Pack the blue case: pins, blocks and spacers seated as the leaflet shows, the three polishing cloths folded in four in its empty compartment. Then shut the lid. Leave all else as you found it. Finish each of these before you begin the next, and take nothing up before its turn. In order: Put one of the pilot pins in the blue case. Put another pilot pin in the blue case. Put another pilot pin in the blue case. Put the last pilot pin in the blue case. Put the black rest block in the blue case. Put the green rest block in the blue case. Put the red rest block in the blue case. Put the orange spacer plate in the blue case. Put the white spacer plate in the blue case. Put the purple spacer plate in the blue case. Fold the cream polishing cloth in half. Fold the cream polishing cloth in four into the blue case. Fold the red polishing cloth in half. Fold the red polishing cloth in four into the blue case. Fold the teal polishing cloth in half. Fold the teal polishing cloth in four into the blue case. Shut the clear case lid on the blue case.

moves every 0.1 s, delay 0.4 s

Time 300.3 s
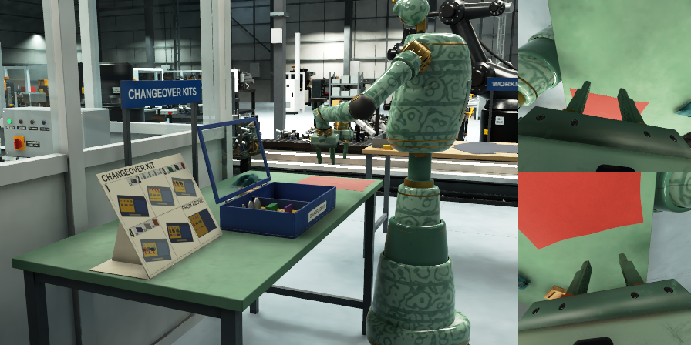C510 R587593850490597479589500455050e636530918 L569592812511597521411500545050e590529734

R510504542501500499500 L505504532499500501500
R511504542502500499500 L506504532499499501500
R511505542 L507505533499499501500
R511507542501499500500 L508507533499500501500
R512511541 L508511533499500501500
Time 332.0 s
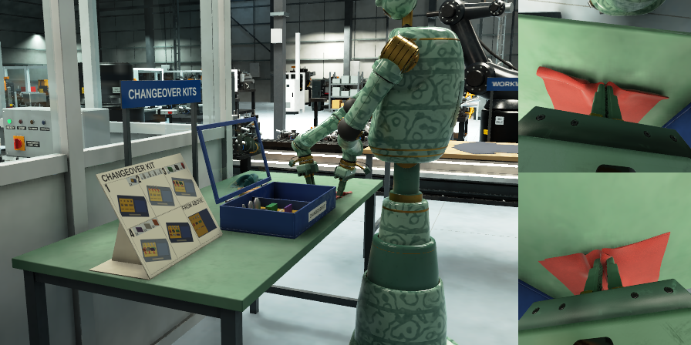C510 R556626817522597487554500584010e602535844 L582626802478597514447500415002e579547728

R500496500500500500513
R500495500
R500495500
R500495499
hold
hold
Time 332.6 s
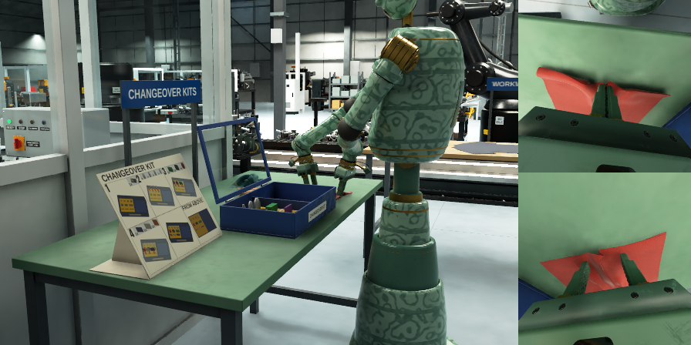C510 R555625817522597487554500584056e602535844 L582626802479597514447500415002e579547728

hold
hold
hold
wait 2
R499500496500500500504
R497500494
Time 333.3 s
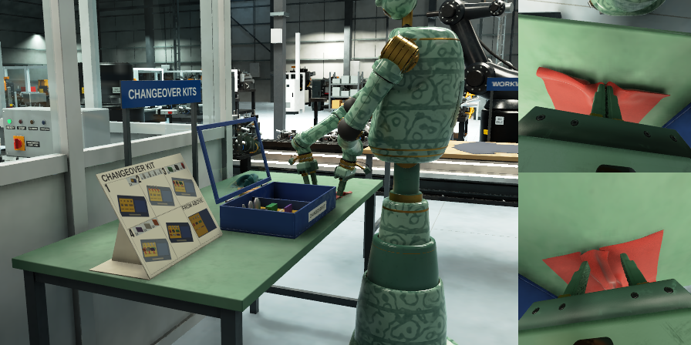C510 R555623817522597487554500584056e603534846 L582626802479597514447500415002e579547728

R496500493
R496500494
R497501496
R499501498
R500501499
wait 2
